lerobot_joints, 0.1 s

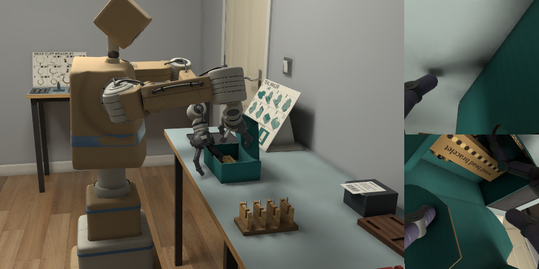R joints 109 33 -110 113 -32 -4 38, 445 -43 151, 31 64 -70, -72 64 27, 73, tips 0 -46 146, 0 43 147. L joints 95 16 -109 107 -45 -11 21, 370 6 21, 14 -45 -88, 92 39 -5, 71, tips 0 44 146, 0 -43 146. Torso joints 438. Base. Camera -59 -1432 589, 25 93 -27, 97 -26 2
{"right_j1.pos": 108.7, "right_j2.pos": 33.3, "right_j3.pos": -109.6, "right_j4.pos": 112.6, "right_j5.pos": -31.5, "right_j6.pos": -3.8, "right_j7.pos": 38.3, "right_grip.pos": 58, "right_thumb_x.pos": 0.0, "right_thumb_y.pos": -45.9, "right_thumb_z.pos": 145.9, "right_index_x.pos": 0.0, "right_index_y.pos": 43.2, "right_index_z.pos": 146.8, "left_j1.pos": 94.8, "left_j2.pos": 15.7, "left_j3.pos": -108.5, "left_j4.pos": 107.3, "left_j5.pos": -45.3, "left_j6.pos": -11.1, "left_j7.pos": 21.0, "left_grip.pos": 56, "left_thumb_x.pos": 0.0, "left_thumb_y.pos": 44.2, "left_thumb_z.pos": 146.0, "left_index_x.pos": 0.0, "left_index_y.pos": -43.4, "left_index_z.pos": 146.4, "t1.pos": 437.6, "forward.pos": 0.0, "left.pos": 0.0, "turn_left.pos": 0.0}

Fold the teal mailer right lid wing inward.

{"right_j1.pos": 109.1, "right_j2.pos": 24.4, "right_j3.pos": -108.5, "right_j4.pos": 112.8, "right_j5.pos": -36.3, "right_j6.pos": -16.5, "right_j7.pos": 50.4, "right_grip.pos": 54, "right_thumb_x.pos": 0.0, "right_thumb_y.pos": -40.9, "right_thumb_z.pos": 145.9, "right_index_x.pos": 0.0, "right_index_y.pos": 42.8, "right_index_z.pos": 146.7, "left_j1.pos": 93.5, "left_j2.pos": 15.9, "left_j3.pos": -108.9, "left_j4.pos": 105.1, "left_j5.pos": -44.6, "left_j6.pos": -8.6, "left_j7.pos": 19.6, "left_grip.pos": 62, "left_thumb_x.pos": 0.0, "left_thumb_y.pos": 51.2, "left_thumb_z.pos": 146.8, "left_index_x.pos": 0.0, "left_index_y.pos": -43.7, "left_index_z.pos": 146.5, "t1.pos": 437.0, "forward.pos": 0.0, "left.pos": 0.0, "turn_left.pos": 0.0}
